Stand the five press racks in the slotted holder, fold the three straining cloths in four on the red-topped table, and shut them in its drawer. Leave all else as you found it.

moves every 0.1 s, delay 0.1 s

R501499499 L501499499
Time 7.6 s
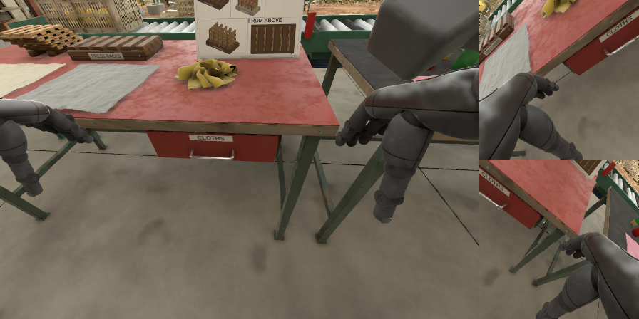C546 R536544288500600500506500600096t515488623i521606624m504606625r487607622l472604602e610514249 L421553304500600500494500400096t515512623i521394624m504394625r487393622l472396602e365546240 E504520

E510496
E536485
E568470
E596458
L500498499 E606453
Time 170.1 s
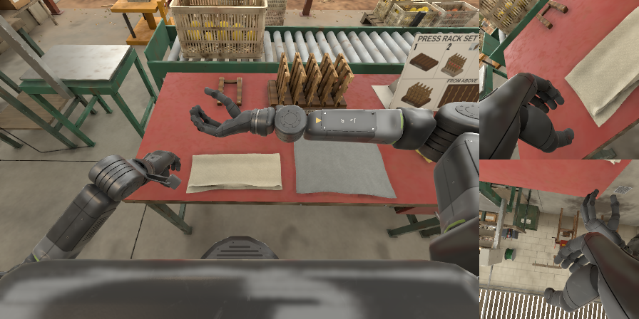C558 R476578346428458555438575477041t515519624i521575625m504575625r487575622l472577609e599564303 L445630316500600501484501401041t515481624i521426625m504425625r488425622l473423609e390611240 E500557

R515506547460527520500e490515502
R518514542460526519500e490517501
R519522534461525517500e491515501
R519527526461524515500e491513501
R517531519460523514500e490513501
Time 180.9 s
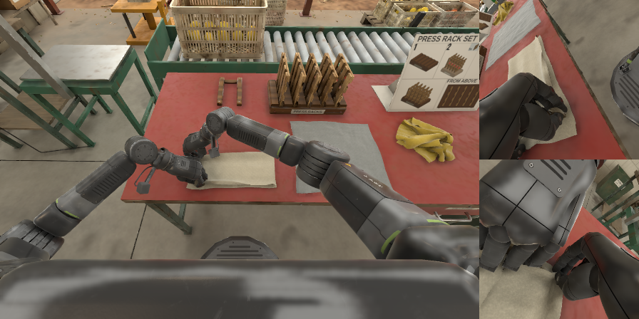C558 R459649344500600500400500499000t511548620i518558625m504558624r487554622l472556609e547593305 L459649318501600500400501498000t512451619i521443625m503441625r487446622l473445609e387604261 E500557

Rr500499500 Li498524489
Rl500499500
R503502501t509531481m501487495r500499500 L501501498
R503499501 L501498498t509471481m500513494r500502499l500501500
R504495501 L502494498t509470481
R506489501i500476489r500499500l500499500 L504489498499501501500
R507485501t509532480m500486494 L507485499t509470481i498524488m502513494
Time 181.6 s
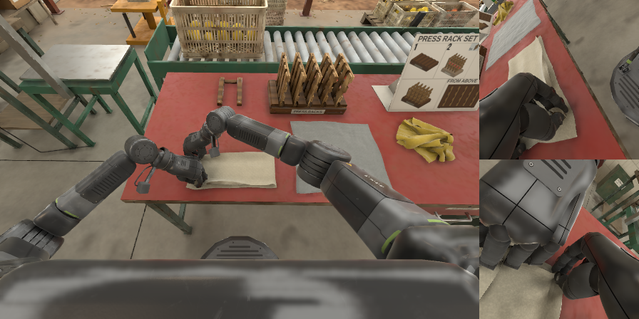C558 R459648343500600500400500499000t511548620i519558625m505558625r487553622l473555609e548593305 L459648318500600500400500498000t512452620i522444625m503442625r487448622l473447609e387604261 E500557

R508483501l500499500 L509484499m502514494
R509484500i497477489m500485493r500499500l500499500 L509485500
R510485499 L510485499t509470481
R512487499 L511486499i498525488r500502500l500501500
R513487500 L513487499
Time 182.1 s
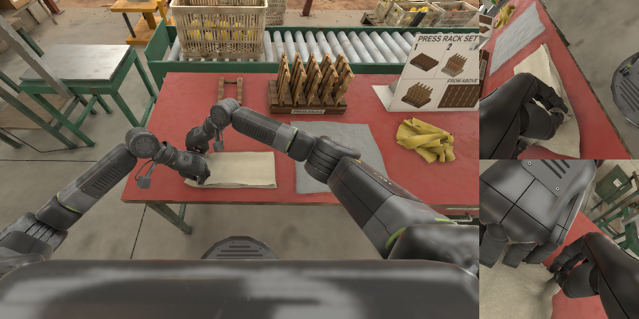C558 R463641344500600500400500499000t512549620i522556625m503558626r487551622l472553609e553591306 L463641317500600499400500499000t511452620i521444625m504442625r487448622l473447609e388603264 E500557

R514488500500499499500 L514489499
R512491500 L512491499t509469480
R509494500500500500500 L509494499
R505496499
R502498499 L503498499m501515493
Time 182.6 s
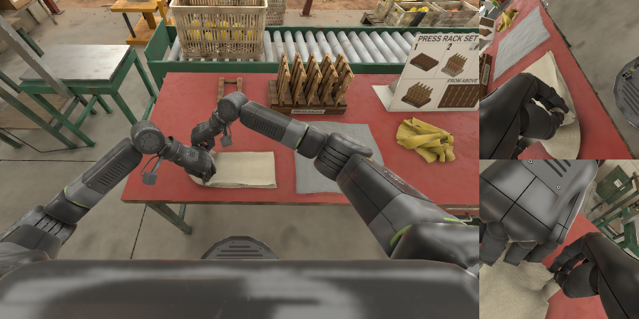C558 R469636344501600500400501498000t512549620i522556625m503558626r487551622l472553609e558590307 L468636318500600499400500499000t512452620i522444626m504442626r487449622l473448609e391604268 E500557

hold
L501499499
hold
R503497499 L503497499
R506493500 L506493499
R510489500 L510489500
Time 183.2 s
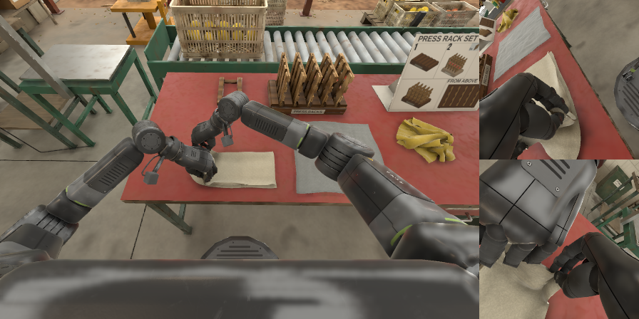C558 R469636344501600500400501498000t512549620i522556625m503558626r487551622l472553609e559590307 L469636318500600499400500499000t512452620i522444626m504442626r487449622l473448609e392604269 E500557

R514486500 L514486500
R517485500 L517485500501499500500
R518485500 L517486500
R517485500 L517487500
R517486500 L518487500
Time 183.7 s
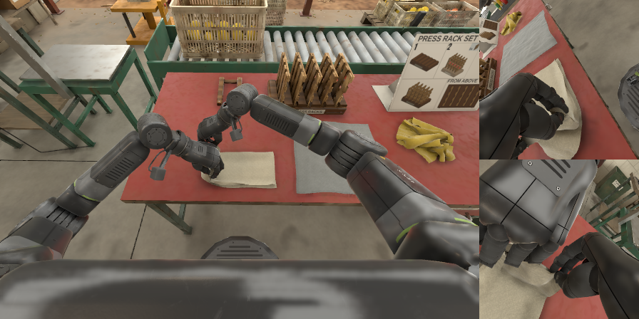C558 R476630344500600500400500498000t512549620i522556625m503558626r487551622l472553609e565588307 L475630318500600500400500498000t512452620i522444626m504442626r487449622l473448609e395605274 E500557

R519487500 L519487500
R519487500 L520487500
R521488500e518493499 L521488500
R521489500e518493498 L520489500
R520493500e517496497 L519493500
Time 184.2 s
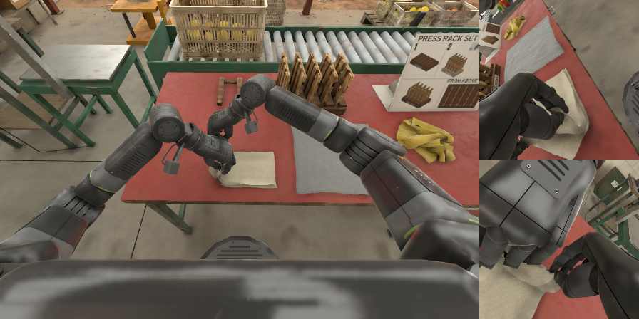C558 R485623345500600500400500499000t512549620i522556625m503558626r487551622l472553609e573585307 L485624319500600500400500498000t512452620i522444626m504442626r487449622l473448609e403605281 E500557

R519496500 L520496500
R520500500500500500500 L520500500
R521502501 L520502501
R521505500 L521506500
R520507500 L521507500
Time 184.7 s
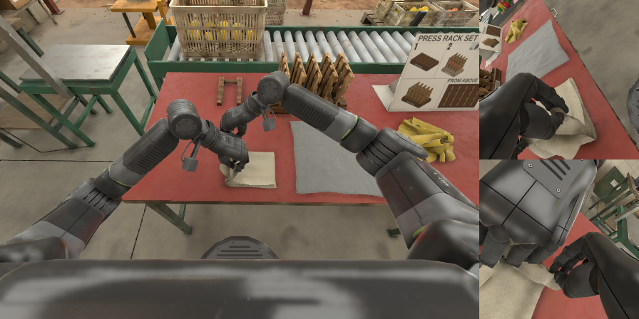C558 R495622345500600500400500499000t512549620i522556625m503558626r487551622l472553609e582584305 L495622319500600500400500498000t512452620i522444626m504442626r487449622l473448609e411606286 E500557

R520509500 L520509500
R520510500 L519509500
R519510500 L518510500
R518510500 L518510500
R517510500 L518511500
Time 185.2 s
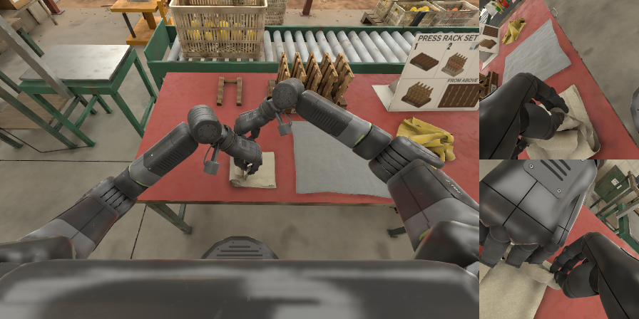C558 R505627345500600500400500498000t512549620i522556625m503558626r487551622l472553609e588586300 L505627320500600500400500498000t512452620i522444626m504442626r487449622l473448609e419608288 E500557

R516511500 L516511500
R516512500 L516512500
R516513500 L516513500
R516514499 L516513500
R516514500 L515513500
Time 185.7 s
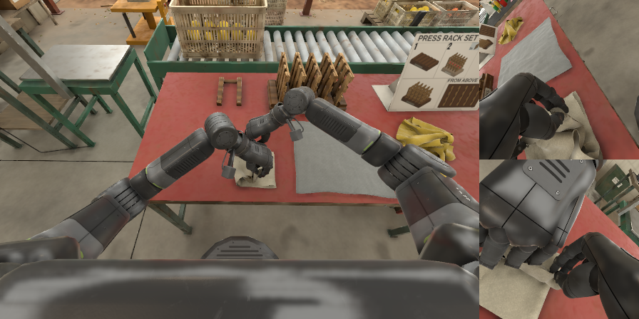C558 R514634346500600500400500499000t512549620i522556625m503558626r487551622l472553609e593588296 L514634320500600500400500498000t512452620i522444626m504442626r487450622l473448609e426610288 E500557

R515514500 L514514500
R515513500 L514514500
R515513500 L514514500
R515514500 L515513501
R512512500 L512511501
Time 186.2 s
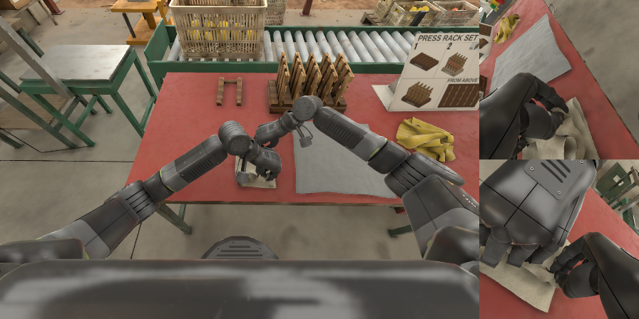C558 R522641346500600500400500499000t512549620i522556625m503558626r487551622l472553609e597590292 L521642321500600500400500498000t512452620i522444626m504442626r487450622l473448609e432612287 E500557

R509509501 L509509500
R504504500 L504505500
hold
R500499499 L499499499
hold
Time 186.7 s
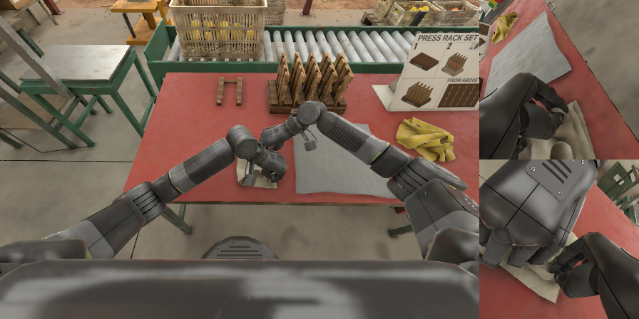C558 R526645347500600500400500499000t512549620i522556625m503558626r487551622l472553609e598591290 L526646321500600500400500498000t512452620i522444626m504442626r487450622l473448609e435613287 E500557

hold
hold
hold
R498499499 L498499499
R497499499
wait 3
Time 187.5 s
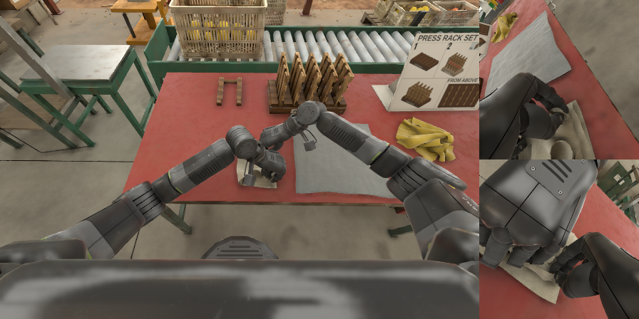C558 R526645347500600500400500499000t512549620i522556625m503558626r487551622l472553609e597591291 L525646321500600500400500498000t512452620i522444626m504442626r487450622l473448609e435613287 E500557

Lt508470481i497524488m501514493
Lt506484492i498513494m500506496r500494500l499494501
Lt504509502i499496499m500495499r500489500l499490501
Lt503523504i499487500m499489500r500485500l499486500
Lt504527505i498486500m500489500r501490499l500487499
Lt502522503i499488500r500490500l501490499
Lt500508501i500496500m500497500r500494500
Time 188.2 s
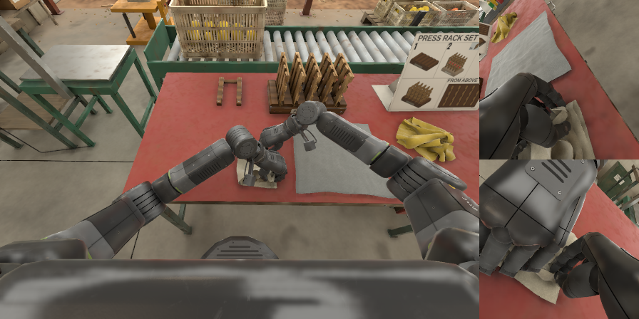C558 R526645347500600500400500499000t512549620i522556625m503558626r487551622l472553609e597591291 L525646321500600500400500498026t515473624i521432625m504431625r488435621l472432609e435613287 E500557

L499499499t499500500
Li500501500m500501500
Li500501500
Lt500499500
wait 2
L499490499
L498480498
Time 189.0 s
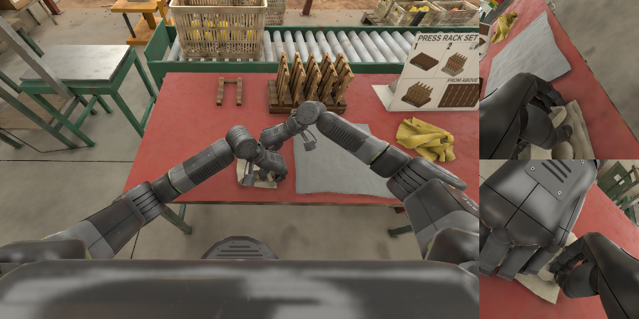C558 R526645347500600500400500499000t512549620i522556625m503558626r487551622l472553609e597591291 L525646321500600500400500498030t515476624i521431625m504431625r487430622l473429609e435613287 E500557

L497472497
L495469497
L488469497500499500500
L480473497500497500500
L471477497500497500500e480498497
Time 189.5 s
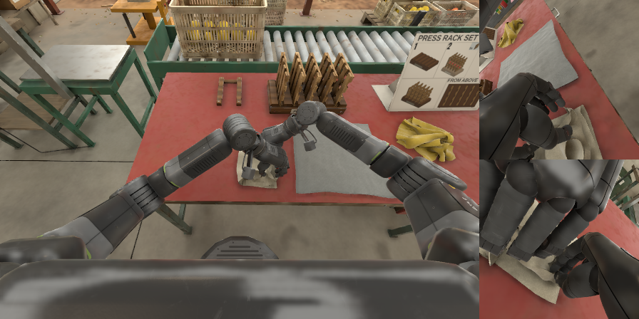C558 R526645347500600500400500499000t512549620i522556625m503558626r487551622l472553609e597591290 L523633320500600500400500498030t515476624i521431625m504431625r487430622l473429609e433610290 E500557

L463480497500497500500
L458484497500497500500
L456488498500496500500
L458493498499496500500
L460496499499496501500
